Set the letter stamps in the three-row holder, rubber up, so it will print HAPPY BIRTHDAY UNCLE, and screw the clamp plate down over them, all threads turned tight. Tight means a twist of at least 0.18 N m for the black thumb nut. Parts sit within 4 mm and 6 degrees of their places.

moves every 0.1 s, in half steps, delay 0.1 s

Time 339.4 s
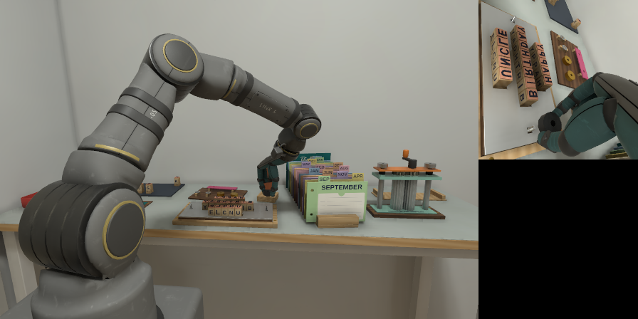C510 R517555421499600500440500580010t513523604i512556605m506537555e473484363

R499508510
hold
hold
R498504494
R499508490
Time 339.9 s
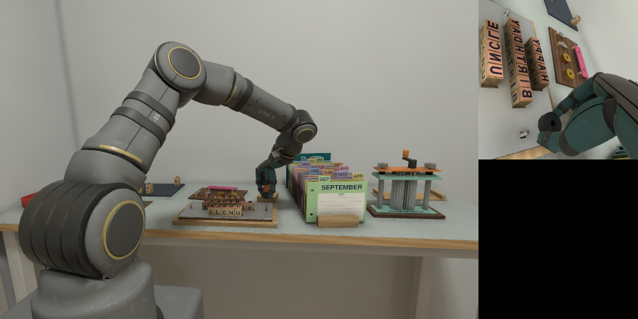C510 R517557424499600500440500580010t513523604i512556605m506537555e473486365

R499512486
R501512486502500502500
R501516490
R500518496
hold
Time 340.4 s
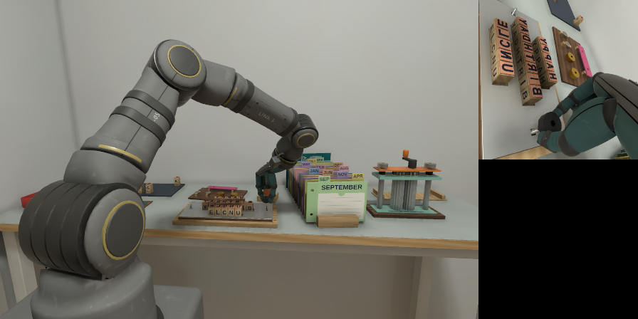C510 R517560421499600501440498580010t513523604i512556605m506537555e473485364

hold
R500500500
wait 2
R500502500
R500506500498498500500
R500510500
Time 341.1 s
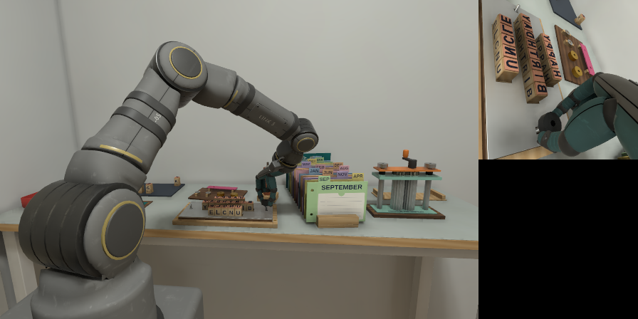C510 R517562421498600501440498580010t513523604i512556605m506537555e474485365

R502510500
R502512500
R500512500
R500510500
hold
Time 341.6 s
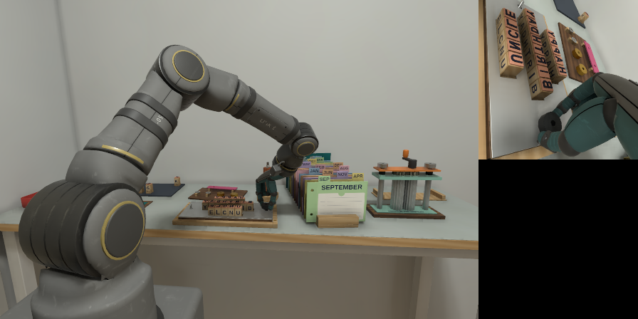C510 R517564421499600500439499579010t512523604i512555605m506537555e474487366

R500500500
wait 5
R500500500500544500500
R500500502500588500500
R500500500500616500500
R500500500498622500500
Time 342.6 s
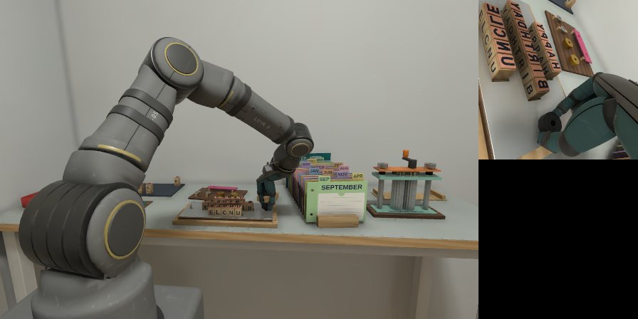C510 R517564421499600500460499592011t512523604i513555605m506537555e471483363

R500500500498622500500e430466463
R500500498498616500500
R500500500500578500500
R502498500500538498500
hold
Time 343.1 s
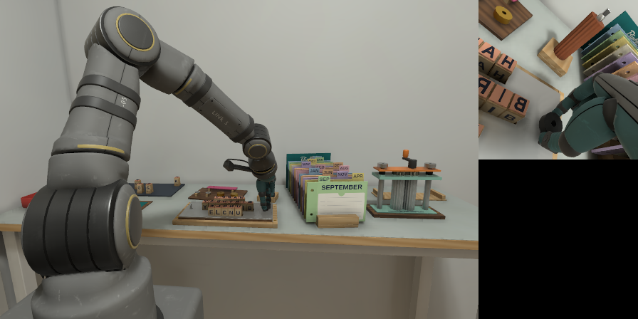C510 R516564421498600500547501588010t511523604i512556605m506537555e456476355

hold
hold
R500500502t502505499i501494499m500501499
R502502502500500498500t500502500i500498500m500500499
R505502510t500499500i500501500m500499500
R509502517t500499500i500502500m500499501
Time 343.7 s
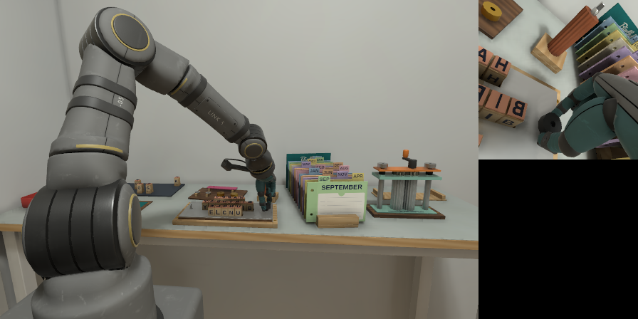C510 R517565421500600500551500586012t512522605i513556606m506537554e455476355

R504500524t500499500i500503500m500500501
R496500526t500501499i500503500
R494502530t501504499i500503500
R498502530t503507499
R510502529t504511499i500502500
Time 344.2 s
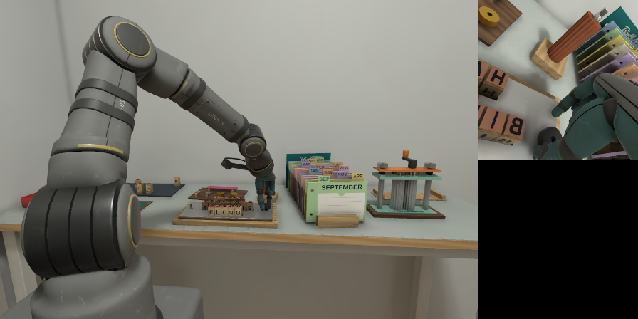C510 R517565426500600500551500586027t510509605i513559605m506537555e454478359

R520500523t502514499
R529500514t499515498
R532500502t496512498
R529498490t494508499
R523500482t494502500
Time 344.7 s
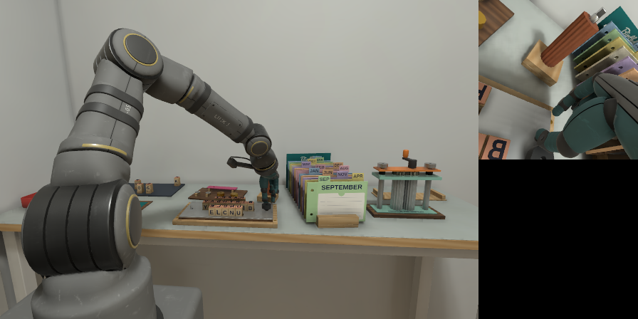C510 R521565429500600500551500586012t516525603i513561605m506537555e455481363

R512500475t495498500
R502500474t498494501
R492500475t499492501
R483500481t501491502
R475500490t502491502e485492487
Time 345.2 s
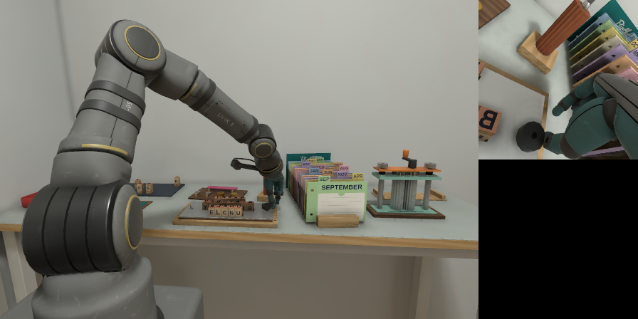C510 R522565424500600500551500586012t509524603i513561605m506537555e457479360

R472500498t503491502e482494493
R471500512t505492501
R477500520
R486500527t507500500
R498500530t507504500
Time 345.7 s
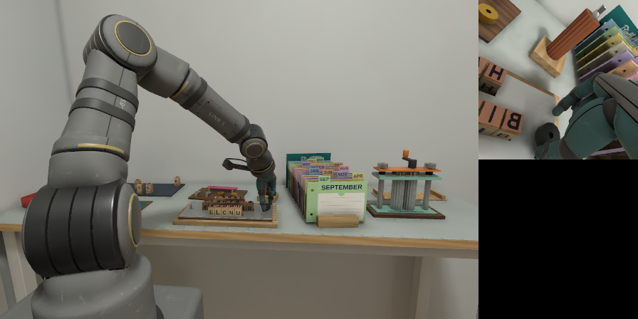C510 R517565424500600500551500586027t508510605i513561605m506537555e454477358

R508500529t506508500
R518500523t504511499
R525500514t500513499
R530500504t498513499
R529498492t496510499
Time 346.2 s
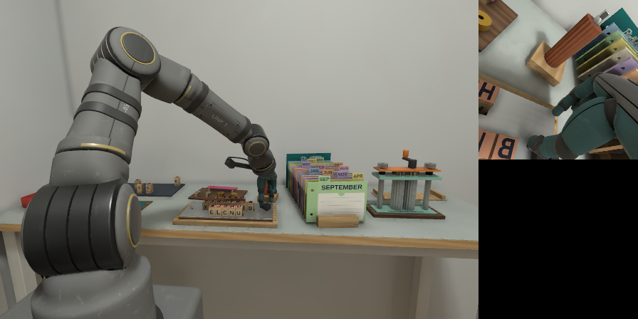C510 R519565429500600500551500586021t520515604i513561605m506537555e455480362

R525500482t494506499
R514500475t492500500
R504502472t491497501
R492500473t492493501
R483502479t494491501
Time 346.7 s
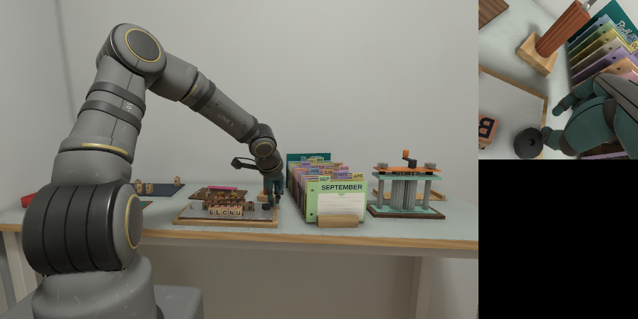C510 R523565425500600500551500586008t512528603i513561605m506537555e457479361

R475500488t497489502
R472500500t500489502
R473500510t503490502
R477500520t505493501
R486500527t508497501
